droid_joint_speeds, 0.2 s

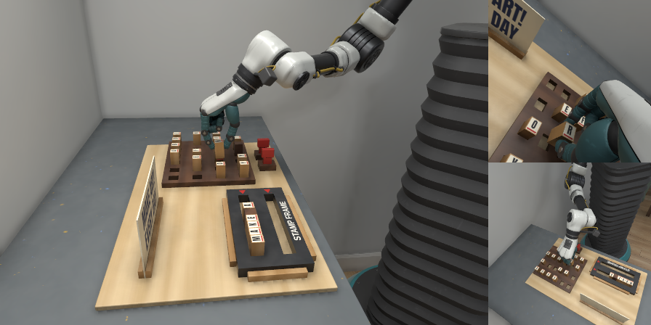R joints 5 28 86 1 -65 48, 451 -482 85, 0 0 -100, 71 -70 0, 7, tips 15 31 124, 16 61 125, 7 44 67, -9 40 59, -21 40 53. Torso joints 448. Base. Camera 968 -14 387, -71 -54 -45, -62 79 3

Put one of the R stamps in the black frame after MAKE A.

[0.10, -0.09, 0.18, -0.07, -0.27, -0.04, 1.00, 0.000, 0.000, 0.000, 0.000, 0.000, 0.000, 0.000, 0.000, -0.009, -0.005, 0.004, -0.007, -0.001, 0.004, -0.006, 0.000, 0.000, 0.000, 0.00]
